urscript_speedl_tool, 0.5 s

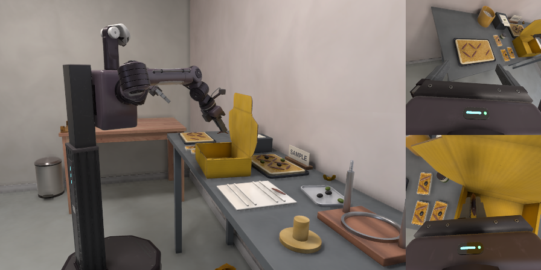R 93 243 1280, 51 81 28, 48 0 -88, 10. L -233 162 1862, 73 62 -29, -11 -31 -95, 110. Base. Camera 394, 0 21 98, 100 -1 0

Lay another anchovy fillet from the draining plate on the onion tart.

speedl(in_tool([0.057, -0.215, 0.064, 0.40, -0.01, -0.58]), a=5) # right
rq_move(234) # right
speedl(in_tool([0.001, 0.000, 0.000, 0.00, 0.00, 0.00]), a=5) # left
rq_move(0) # left
set_base([0.000, 0.000, 0.000])
